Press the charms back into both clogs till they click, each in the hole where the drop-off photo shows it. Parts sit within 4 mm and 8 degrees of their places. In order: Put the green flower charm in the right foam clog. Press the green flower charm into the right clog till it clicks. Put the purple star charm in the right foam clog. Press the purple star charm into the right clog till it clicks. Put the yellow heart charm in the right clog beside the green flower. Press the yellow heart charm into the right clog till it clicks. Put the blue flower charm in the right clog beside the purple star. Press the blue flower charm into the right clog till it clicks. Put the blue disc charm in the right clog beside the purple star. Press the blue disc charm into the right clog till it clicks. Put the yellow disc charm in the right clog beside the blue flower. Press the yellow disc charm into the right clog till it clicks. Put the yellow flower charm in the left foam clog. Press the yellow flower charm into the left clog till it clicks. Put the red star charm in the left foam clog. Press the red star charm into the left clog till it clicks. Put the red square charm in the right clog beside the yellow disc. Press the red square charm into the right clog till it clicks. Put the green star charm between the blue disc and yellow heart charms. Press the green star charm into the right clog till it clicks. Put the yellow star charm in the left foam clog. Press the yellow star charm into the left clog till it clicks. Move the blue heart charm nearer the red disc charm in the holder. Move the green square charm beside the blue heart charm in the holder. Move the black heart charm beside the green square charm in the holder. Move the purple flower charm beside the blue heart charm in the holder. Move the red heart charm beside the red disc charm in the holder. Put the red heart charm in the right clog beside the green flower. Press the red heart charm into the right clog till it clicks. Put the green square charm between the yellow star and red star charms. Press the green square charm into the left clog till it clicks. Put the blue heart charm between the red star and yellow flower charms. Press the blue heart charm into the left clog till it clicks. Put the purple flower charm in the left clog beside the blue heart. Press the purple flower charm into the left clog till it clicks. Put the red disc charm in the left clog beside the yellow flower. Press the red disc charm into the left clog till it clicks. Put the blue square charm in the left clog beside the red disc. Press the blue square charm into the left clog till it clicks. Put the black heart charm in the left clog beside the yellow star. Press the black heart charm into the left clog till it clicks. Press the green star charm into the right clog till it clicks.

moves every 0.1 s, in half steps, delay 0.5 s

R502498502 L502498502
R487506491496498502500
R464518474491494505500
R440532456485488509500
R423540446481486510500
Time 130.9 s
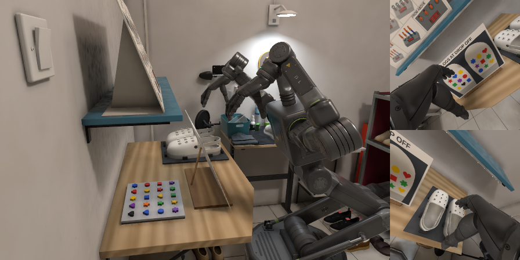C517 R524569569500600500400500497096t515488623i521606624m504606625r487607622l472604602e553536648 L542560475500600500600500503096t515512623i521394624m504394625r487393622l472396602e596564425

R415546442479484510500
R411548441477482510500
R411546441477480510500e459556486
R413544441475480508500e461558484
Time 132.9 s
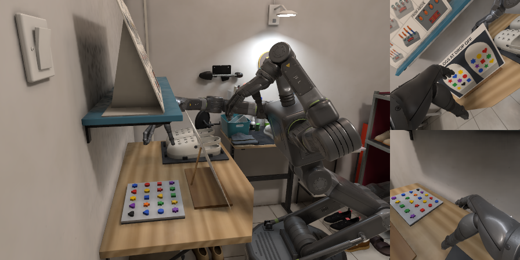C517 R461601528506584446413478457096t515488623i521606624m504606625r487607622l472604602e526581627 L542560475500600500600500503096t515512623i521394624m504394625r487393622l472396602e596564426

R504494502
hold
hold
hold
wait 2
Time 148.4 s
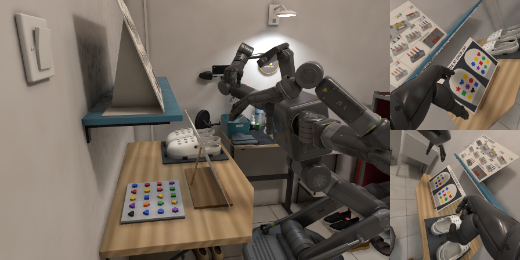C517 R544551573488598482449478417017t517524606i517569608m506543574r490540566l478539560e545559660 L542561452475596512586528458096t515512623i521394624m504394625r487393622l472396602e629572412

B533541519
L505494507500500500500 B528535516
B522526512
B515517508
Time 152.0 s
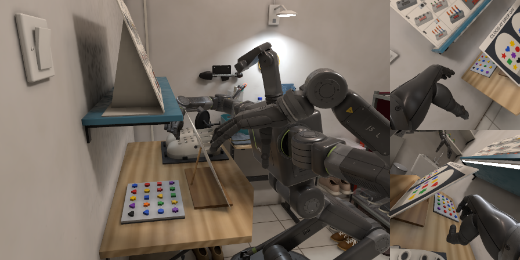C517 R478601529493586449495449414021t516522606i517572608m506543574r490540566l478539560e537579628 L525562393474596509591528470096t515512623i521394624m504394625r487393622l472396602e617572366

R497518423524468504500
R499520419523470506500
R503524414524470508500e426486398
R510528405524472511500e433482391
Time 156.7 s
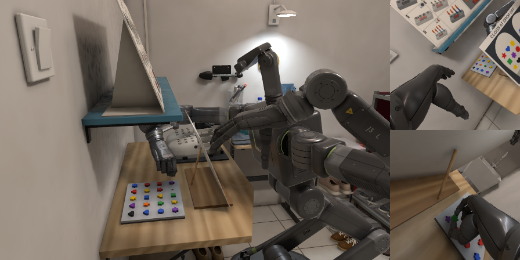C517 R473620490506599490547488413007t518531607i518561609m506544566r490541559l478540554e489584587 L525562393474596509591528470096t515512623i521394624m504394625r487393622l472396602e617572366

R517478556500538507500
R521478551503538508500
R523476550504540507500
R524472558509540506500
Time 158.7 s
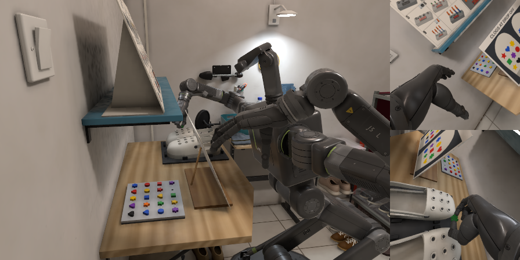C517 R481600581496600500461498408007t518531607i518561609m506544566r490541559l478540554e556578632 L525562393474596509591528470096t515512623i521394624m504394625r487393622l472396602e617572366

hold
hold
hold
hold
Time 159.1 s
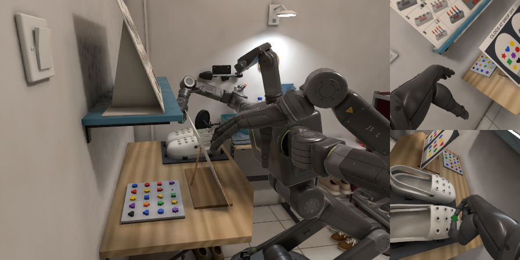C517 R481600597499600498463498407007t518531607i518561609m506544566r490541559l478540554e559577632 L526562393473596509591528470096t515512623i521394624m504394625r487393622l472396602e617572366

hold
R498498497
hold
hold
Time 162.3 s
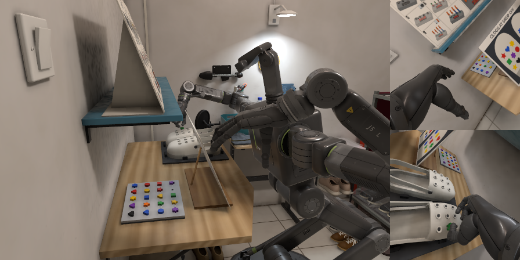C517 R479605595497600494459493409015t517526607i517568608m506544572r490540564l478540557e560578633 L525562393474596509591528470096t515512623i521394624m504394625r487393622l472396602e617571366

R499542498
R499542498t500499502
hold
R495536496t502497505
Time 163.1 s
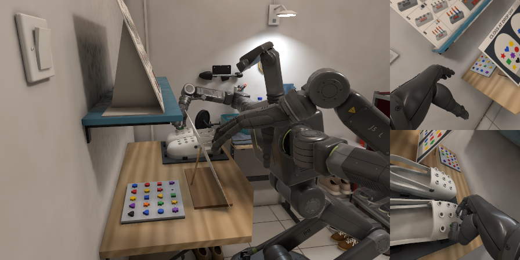C517 R480609595496600495458493409012t516529602i517568608m506544574r490540566l479539560e562578633 L526562393473596509591528470096t515512623i521394624m504394625r487393622l472396602e617571366

R497482488t502492509i500501500
R498468475494498502500t502493507
R503460450494496506500
R506456417494492509500t500502498
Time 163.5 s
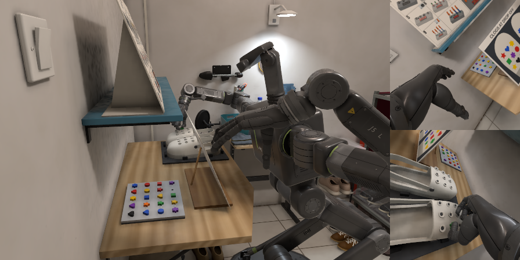C517 R480609595496600495458494409012t516528602i517568608m506544574r490540566l479539560e561578633 L526562393473596509591528470096t515512623i521394624m504394625r487393622l472396602e617571366

R506466393494490509500t499505496
R503478384494490509500t499505496
R501490382494490509500
R500500380492488510500
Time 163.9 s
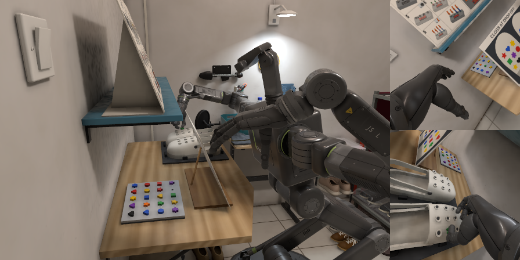C517 R479604591497600493459493409021t518520611i517569608m506544574r490540566l479539560e559578632 L525562393474596509591528470096t515512623i521394624m504394625r487393622l472396602e617572366

R501508382491486508500
R500516383491484508500
R498524384492482505500
R496530385492478505500
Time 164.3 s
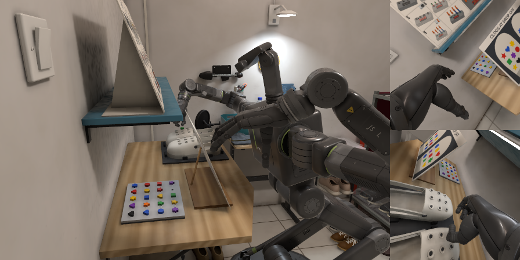C517 R480598570491599490466487407017t518524607i517569608m506544574r490540566l479539560e553577632 L526561393473596509591528470096t515512623i521394624m504394625r487393622l472396602e617571366

R494536389492472503500e410502468
R490538394494468502500e402502457
R485536404496464501500
R482534418499462498500
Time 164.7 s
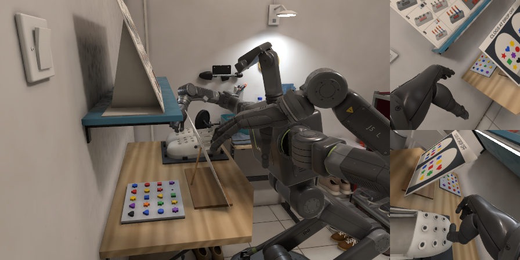C517 R480600550487598484475482405017t517524607i517569608m506544574r490540566l479539560e544576630 L526562393474596509591528470096t515512623i521394624m504394625r487393622l472396602e617571366

R482530428502460496500
R483526434504460495500
R487522437507460496500
R491520439508462497500e428502423
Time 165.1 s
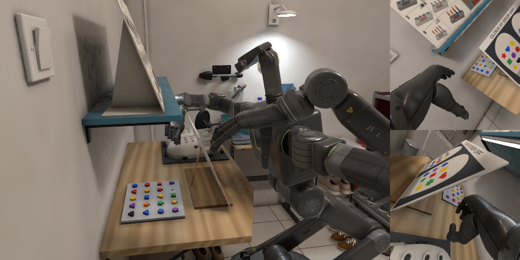C517 R478607524490597477496477403017t517524607i517569608m506544574r490540566l479539560e521577621 L525562393474596509591528470096t515512623i521394624m504394625r487393622l472396602e617571366

R495516441512462500500
R498516442513462501500
R504514440514462503500
R509514441515464505500
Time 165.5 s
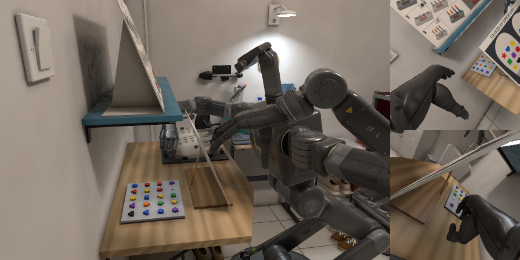C517 R475613511498597477519478404017t517524607i517569608m506544574r490540566l479539560e507580611 L525562393474596509591528470096t515512623i521394624m504394625r487393622l472396602e617571366

R514514445514468507500
R513514451512472507500
R511516462509478506500e479492439
R509520473506484506500
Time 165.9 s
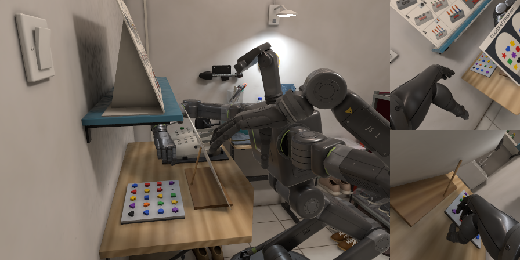C517 R474617499505599485544484412017t517524607i517569608m506544574r490540566l479539560e493580594 L525562393474596509591528470096t515512623i521394624m504394625r487393622l472396602e617572366

R507520486505490504500
hold
R501502502500498500500
hold
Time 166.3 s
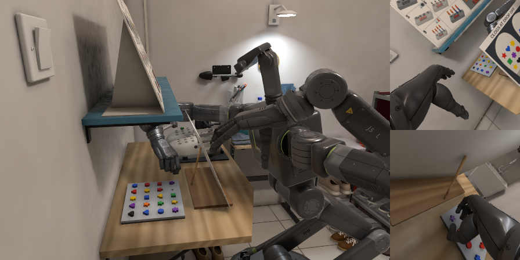C517 R476621487503600496565495424017t517524607i517569608m506544574r490540566l479539560e484579574 L525562393474596509591528470096t515512623i521394624m504394625r487393622l472396602e617572366

hold
hold
hold
R502498503
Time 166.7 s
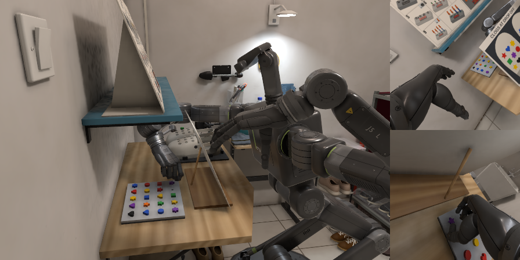C517 R477624484501600499570499429017t517524607i517569608m506544574r490540566l479539560e483579571 L525562393474596509591528470096t515512623i521394624m504394625r487393622l472396602e617572366

R503498505
hold
hold
hold
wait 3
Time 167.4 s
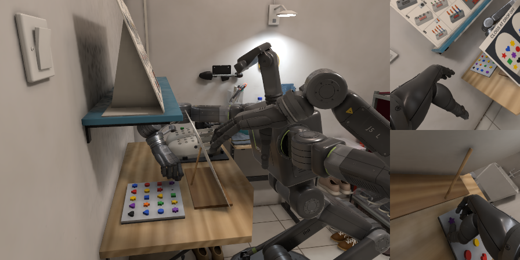C517 R477624484502600499570498429017t517524607i517569608m506544574r490540566l479539560e483579571 L525562393474596509591528470096t515512623i521394624m504394625r487393622l472396602e617572366

R501516502t500503499i501495500
R501530502498500501500
R501528502t500503500i500495500
R501514504t500503500i500495500
Ri500495500
R501500502t500503500i501495500
Rt500503500i501495500
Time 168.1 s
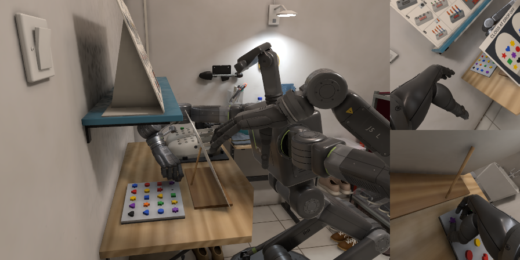C517 R477627484501600499570498429013t518527606i518565608m506544574r490540566l479539560e483581571 L525562393474596509591528470096t515512623i521394624m504394625r487393622l472396602e617572366

Rt500503500i501495500
Rt500504500i500495500
Rt500500499i500499500
Rt500501498i500498498m500500499r500500499l500500499
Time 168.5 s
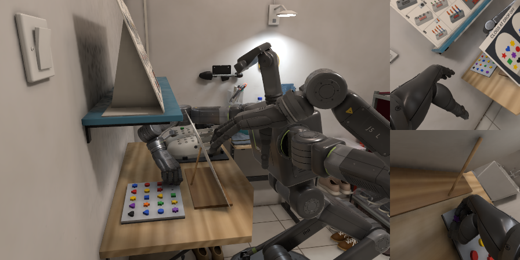C517 R477629484501600498570498429007t517530606i518560608m506544574r490540566l479539560e484582572 L525562393474596509591528470096t515512623i521394624m504394625r487393622l472396602e617572366

Rt501502498i501497497m500500497r500500497l500500497
Rt501503499i501496498
Rt500501500i500497499m500500497r500500497l501500497
Rm500500497r500500497l501501498
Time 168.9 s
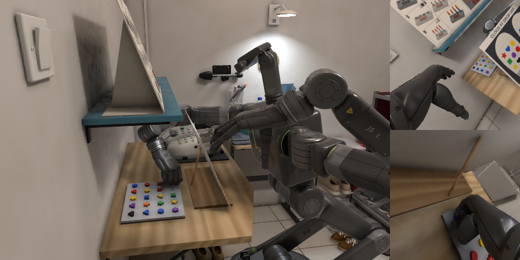C517 R477629484501600498570498429003t517532607i518557609m506544574r490540566l479539560e483582572 L525562393474596509591528470096t515512623i521394624m504394625r487393622l472396602e617572366

Rm500500497r500501498l500501498
R501490502
R501482504
R499466510499504498500
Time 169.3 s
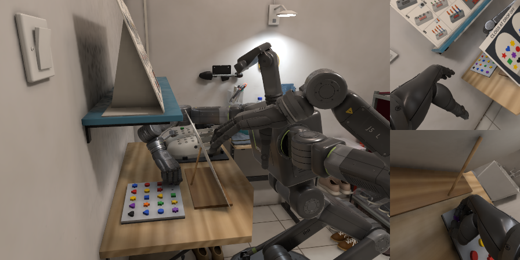C517 R477630484501600498570498429002t518533606i519557608m506544571r490540563l479539557e483583572 L525562393474596509591528470096t515512623i521394624m504394625r487393622l472396602e617572366

R497458521498510497500e505478523
R490462540497520495500
R485472558496528493500
R483484569495534492500
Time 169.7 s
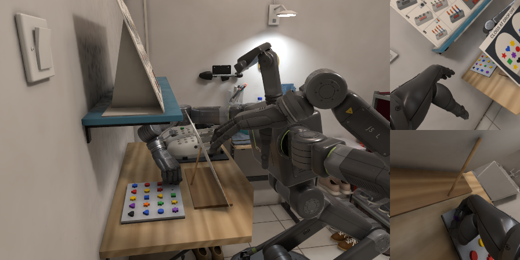C517 R477628484501600498570498429002t518533606i518557608m506544568r490541561l479540555e483582572 L525562393474596509591528470096t515512623i521394624m504394625r487393622l472396602e617572366

R486488569493538493500
R492492565494538494500
R495490558495538496500e547492575
R499488553497540499500
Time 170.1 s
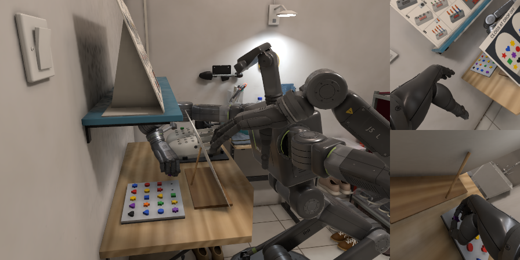C517 R475621491504600496561495421002t518533606i518557608m506544568r490541561l479540555e486579580 L525562393474596509591528470096t515512623i521394624m504394625r487393622l472396602e617572366

R502486551497540502500
R508490545498540504500
R509488542499540503500
R512486540501540502500
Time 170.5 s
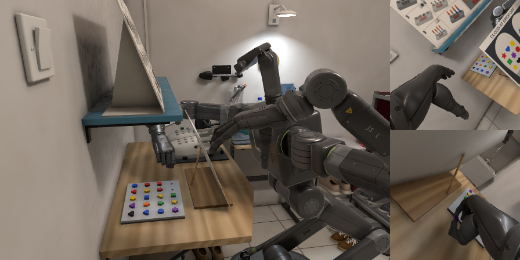C517 R473620504506599491538489408002t518533606i518557608m506544568r490541561l479540555e495580596 L525562393474596509591528470096t515512623i521394624m504394625r487393622l472396602e617572366

R512482537502538503500
R514482536503538505500t500501499i501496498r499500499
R515480538503540505500t500502499m500500499
R515480541505540504500r500501498l500500499
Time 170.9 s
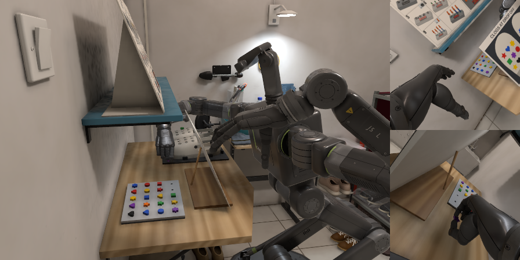C517 R473618513501599488510488401002t518533606i518557608m506544568r490541561l479540555e505578609 L525562393474596509591528470096t515512623i521394624m504394625r487393622l472396602e617572366

R512476544508538502500
R511472550510538501500m500500499
R509468554509538499500
R507466562509540496500
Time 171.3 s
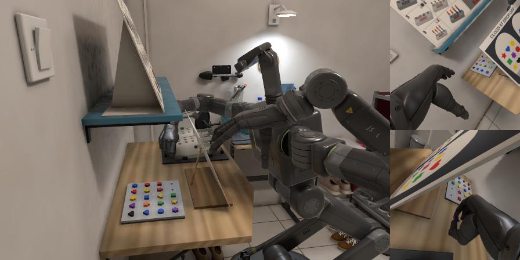C517 R476614520496599490483490402002t518533606i519556608m506544568r490541561l478540555e515576617 L525562393474596509591528470096t515512623i521394624m504394625r487393622l472396602e617572366

R507466569508540495500
R508468581507538496500
R510472592504538495500
R510478603502538496500
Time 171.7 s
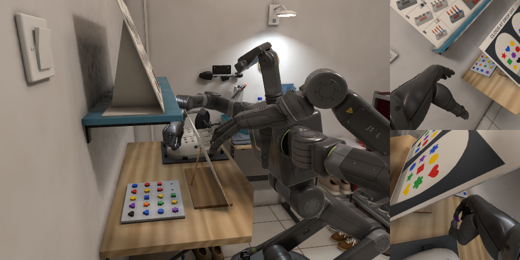C517 R478609530493600497458495409002t518533606i519557608m506544567r490542559l478540554e524574623 L525562393474596509591528470096t515512623i521394624m504394625r487393622l472396602e617572366

R511480612501538497500
R512484617499536498500e591526522
R511486612496532498500e586532515
R509492602494528499500e579532508
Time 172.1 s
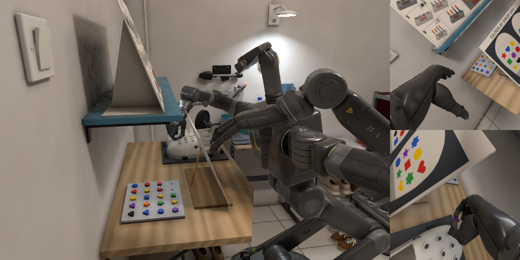C517 R479604544496600503438500422002t518534606i519557608m506544567r490542559l478540554e532574626 L525562393474596509591528470096t515512623i521394624m504394625r487393622l472396602e617572366

R508496588496524501500e567526504
R507504565498518501500
R505508544498512501500
R502508525
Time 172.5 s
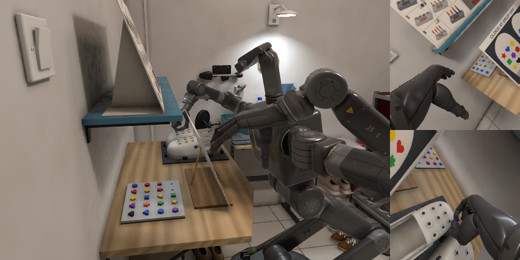C517 R481600566498600503420500441002t518534606i519557608m506544567r490542559l478540554e550578632 L526562393474596509591528470096t515512623i521394624m504394625r487393622l472396602e617572366

R499502510500502500500
hold
R499498498
hold
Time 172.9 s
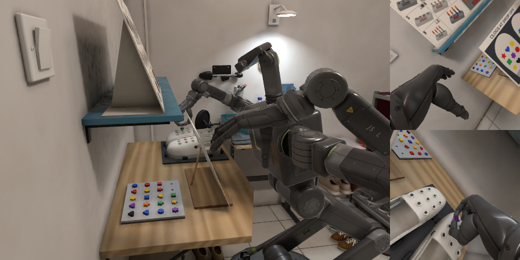C517 R483600582498600500411498454002t518534606i519557608m506544567r490542559l478540554e563583632 L526561393473596509591528470096t515512623i521394624m504394625r487393622l472396602e617572366

hold
hold
R498500497
hold
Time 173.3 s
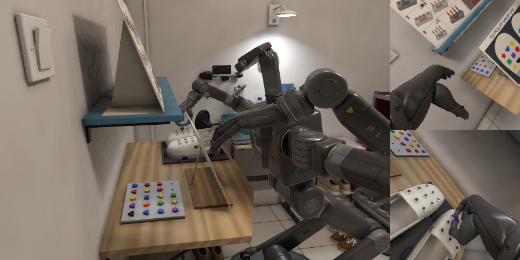C517 R483601584498600499411498455002t518534606i519557608m506544567r490542559l478540554e566584632 L526562393474596509591528470096t515512623i521394624m504394625r487393622l472396602e617572366

hold
hold
hold
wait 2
R498520501500504500500
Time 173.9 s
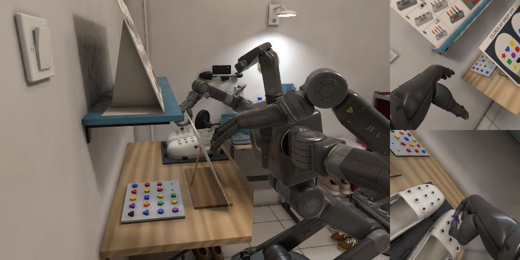C517 R483601584498600499411498455002t518534606i519557608m506544567r490542559l478540554e566584632 L526562393474596509591528470096t515512623i521394624m504394625r487393622l472396602e617572366

R499538503499506498500
R499540503
R500526500500502500500
R499516498
R500510500
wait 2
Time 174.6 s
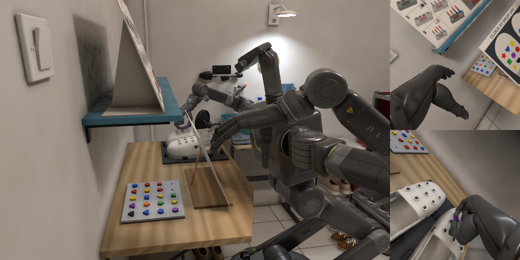C517 R483606584499600499410499457002t518534606i519557608m506544567r490542559l478540554e569584632 L526562393474596509591528470096t515512623i521394624m504394625r487393622l472396602e617572366

hold
R500502500t499500500i500498499
R500504500t500499500i500499500
Ri500501500
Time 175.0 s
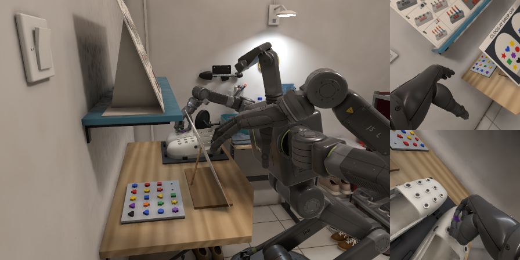C517 R483609584499600499409498458002t518534606i519557608m506544567r490542559l478540554e570584632 L526562393474596509591528470096t515512623i521394624m504394625r487393622l472396602e617572366

R500500500t500498500i500502500
R498486501499500503500t500497500i500503499
R496472498496500505500t500496501i500503500
R481472493496500508500t500493501i499509500m500500503r500500502l500500502
R470484486497500507500t500496500m500500505r500499505l501499503
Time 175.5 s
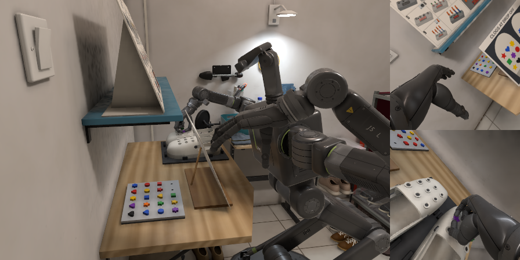C517 R483609584498600499409498458003t518533606i519557608m506544567r490542559l478540554e570584632 L526562393474596509591528470096t515512623i521394624m504394625r487393622l472396602e617572366

R472498487m500500506l501498503
R487504494r500498503l501499503
R497506499m500500503r500500502l500500502
R500506500r500500502
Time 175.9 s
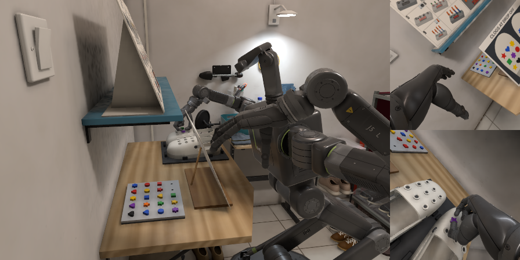C517 R483606584496600498409496458008t518529607i519561608m506544567r490542559l478540554e570584632 L526562393474596509591528470096t515512623i521394624m504394625r487393622l472396602e617572366

R500510500l500500501e506508501
R500516500l500500501
R500528500
R500542500
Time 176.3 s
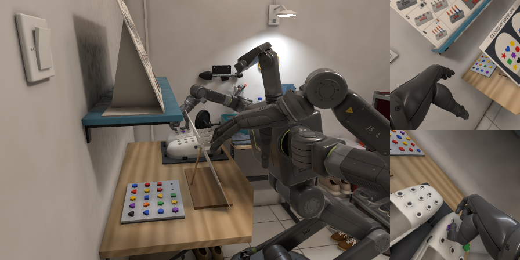C517 R478606582494600497410493458015t518526606i518568608m506544573r490540564l479539558e566583632 L525562393474596509591528470096t515512623i521394624m504394625r487393622l472396602e617572366

R497542499
Rt501498505
R493534500t501496507
Rt501496508
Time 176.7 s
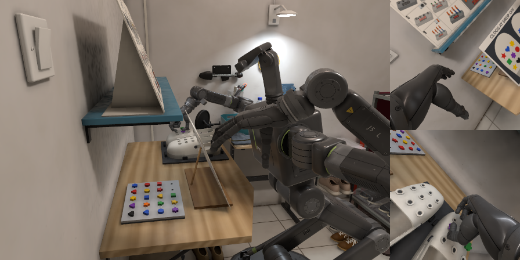C517 R479608582493600497410493458014t517527604i518568608m506543574r490540566l479539559e567584632 L526561393473596509591528470096t515512623i521394624m504394625r487393622l472396602e617572366

Rt502495509
R493522500t501489509i499504500
R493502500t501487509
R496486493500498500500t501487508
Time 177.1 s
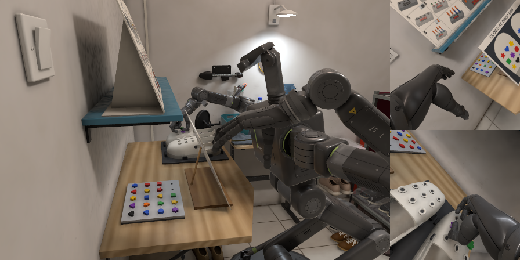C517 R479609582494600498409493458012t516529601i518568608m506543574r490541566l479539559e567583632 L526562393473596509591528470096t515512623i521394624m504394625r487393622l472396602e617572366

R500472481502494499500t502489506
R505464453509488496500t502492503
R504466418517482493500t500500499
R500478395521476491500t499506496
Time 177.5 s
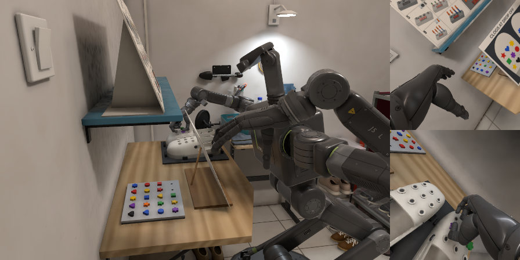C517 R479608582494600498409494458016t516526604i517570608m506543574r490541566l479539559e567583632 L526562393473596509591528470096t515512623i521394624m504394625r487393622l472396602e616572366

R496490385520470494500t499507496
R496500388517466496500
R496510395511464498500e399472466
R496516402503462501500e421476468
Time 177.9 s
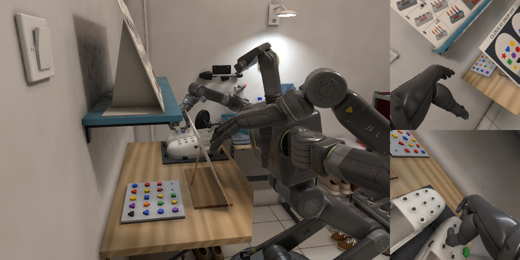C517 R479603576497600502412498453028t518514611i517572608m506543574r490541566l479539559e561582632 L526561393473596508591528470096t515512623i521394624m504394625r487393622l472396602e617572366

R494522415498462504500e444482472
R495528427493462504500e460494479
R495534438489462505500e473504484
R494534447486462504500e479516490
